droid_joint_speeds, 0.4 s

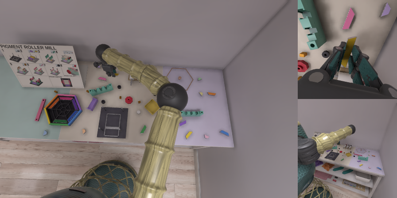R joints 96 10 66 74 -80 -68 -33, 849 95 83, 4 0 -100, 100 7 4, 18. Torso joints 691. Base. Camera 367 -207 1000, 36 2 -93, 19 -98 5

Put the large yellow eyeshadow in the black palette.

[0.07, -0.02, 0.05, 0.30, -0.10, 0.06, -0.36, 0.93, 0.002, 0.000, 0.000, 0.000]
